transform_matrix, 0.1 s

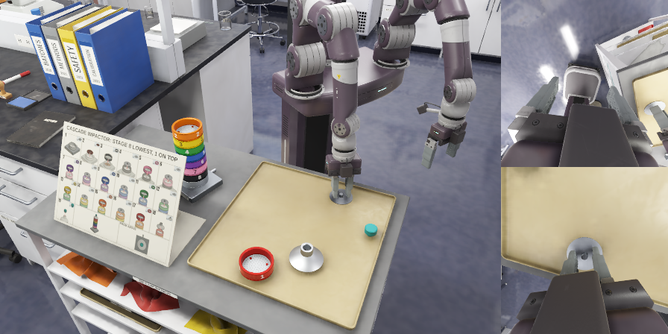R 352 -247 24, 15 -7 -99, -43 -90 -1, 30. L 449 35 107, 0 0 -100, 0 -100 0, 94. Base. Camera 1050 -918 877, -70 36 -62, 49 87 -4
right matrix: 0.889 -0.433 0.150 0.352 -0.428 -0.901 -0.066 -0.247 0.163 -0.006 -0.987 0.024; gripper: 0.030
left matrix: 1.000 0.000 -0.002 0.449 0.000 -1.000 0.001 0.035 -0.002 -0.001 -1.000 0.107; gripper: 0.094
base: 0.000 0.000 0.000

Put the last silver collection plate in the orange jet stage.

right matrix: 0.888 -0.433 0.152 0.352 -0.428 -0.901 -0.066 -0.247 0.166 -0.006 -0.986 0.024
left matrix: 1.000 0.000 -0.001 0.449 0.000 -1.000 0.001 0.035 -0.001 -0.001 -1.000 0.107
